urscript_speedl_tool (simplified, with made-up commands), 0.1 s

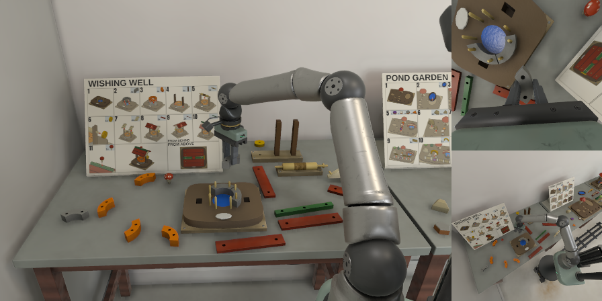R 11 594 1023, 0 100 0, -65 0 76, 25. Camera 1611, 0 48 88, 100 1 0

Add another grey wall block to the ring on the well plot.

speedl(in_tool([0.094, -0.027, -0.040, -0.01, 0.00, -0.65]), a=5)
rq_move(225)
